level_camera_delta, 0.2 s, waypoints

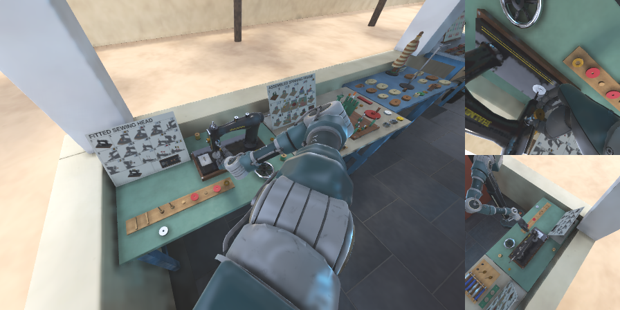R -50 611 535, -44 2 90, 2 100 -1, 20, tips 15 29 124, 24 65 126, 7 64 126, -10 41 60, -21 41 54. Base. Head -57 50. Camera 796, 0 77 64, 100 0 0

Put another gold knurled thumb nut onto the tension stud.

R496500505497501499485t500505499i500498500m500495498r500500500l500500500 B500500500
